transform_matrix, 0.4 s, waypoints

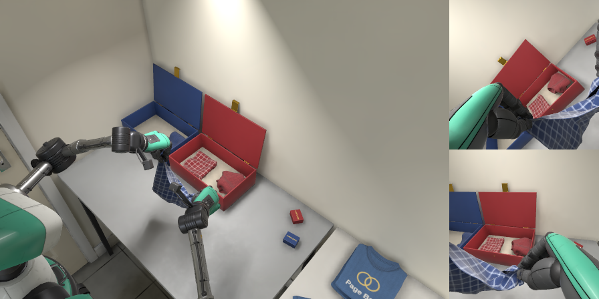R 559 -84 270, 9 64 -76, 99 -9 5, 0, tips 13 41 125, 17 53 126, 4 48 126, -12 47 122, -27 49 109. L 563 75 336, 12 16 -98, -99 12 -10, 0, tips 15 -42 125, 21 -52 126, 4 -50 125, -13 -47 122, -27 -49 110. Base. Camera 136 -615 1205, 50 47 -73, 68 -73 -1
right matrix: 0.037 0.995 0.094 0.559 0.764 -0.088 0.639 -0.084 0.644 0.048 -0.764 0.270; gripper: 0.000; thumb: 0.013 0.041 0.125; index: 0.017 0.053 0.126; middle: 0.004 0.048 0.126; ring: -0.012 0.047 0.122; little: -0.027 0.049 0.109
left matrix: -0.106 -0.988 0.117 0.563 -0.980 0.124 0.157 0.075 -0.169 -0.098 -0.981 0.336; gripper: 0.000; thumb: 0.015 -0.042 0.125; index: 0.021 -0.052 0.126; middle: 0.004 -0.050 0.125; ring: -0.013 -0.047 0.122; little: -0.027 -0.049 0.110
base: 0.000 0.000 0.000

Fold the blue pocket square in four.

right matrix: 0.059 0.989 0.138 0.558 0.617 -0.145 0.774 -0.069 0.785 0.040 -0.618 0.255; thumb: 0.018 0.066 0.114; index: 0.020 0.036 0.120; middle: 0.005 0.041 0.122; ring: -0.012 0.048 0.122
left matrix: -0.111 -0.981 0.159 0.567 -0.921 0.162 0.355 0.075 -0.374 -0.107 -0.921 0.350; thumb: 0.017 -0.064 0.115; index: 0.020 -0.039 0.121; middle: 0.005 -0.045 0.123
base: 0.000 0.000 -0.001
